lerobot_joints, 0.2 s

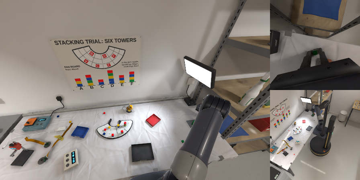R joints 47 72 46 -6 46 18, 516 -512 18, 14 -26 -96, -88 -48 0, 28. Torso joints 470. Base. Head -8 38. Camera 27 140 759, 78 -11 -62, -14 -99 0
{"j1.pos": 47.0, "j2.pos": 72.1, "j3.pos": 45.6, "j4.pos": -5.6, "j5.pos": 45.7, "j6.pos": 17.6, "grip.pos": 25, "t1.pos": 469.8, "forward.pos": 0.0, "left.pos": 0.0, "turn_left.pos": 0.0, "pan.pos": -7.9, "tilt.pos": 37.9}

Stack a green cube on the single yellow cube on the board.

{"j1.pos": 47.0, "j2.pos": 72.2, "j3.pos": 45.7, "j4.pos": -5.6, "j5.pos": 45.4, "j6.pos": 17.7, "grip.pos": 25, "t1.pos": 469.8, "forward.pos": 0.0, "left.pos": 0.0, "turn_left.pos": 0.0, "pan.pos": -7.9, "tilt.pos": 37.9}
